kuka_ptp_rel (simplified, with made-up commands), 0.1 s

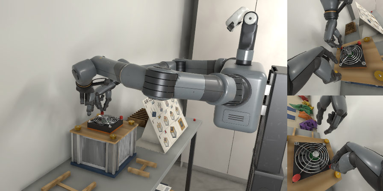R joints 78 33 -69 86 65 -58 31, 653 78 245, 0 0 -100, 75 66 0, 0, tips 17 38 124, 24 52 125, 6 51 125, -13 40 66. L joints 81 73 -75 90 119 -56 -34, 640 220 282, 0 0 -100, -47 88 0, 19, tips 17 -21 124, 26 -71 126, 6 -44 75, -13 -41 66. Torso joints 747. Base. Camera 61 1182 697, 32 -90 -29, -94 -35 6

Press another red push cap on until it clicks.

R: SET_thumb({thumb_x 1.4, thumb_y 10.8, thumb_z -5.1})
R: SET_index({index_x -0.5, index_y -5.4, index_z -2.5})
R: SET_middle({middle_x 0.0, middle_y -5.1, middle_z -3.0})
R: SET_ring({ring_x 0.0, ring_y 0.0, ring_z -1.6})
L: GRIP(19.6)
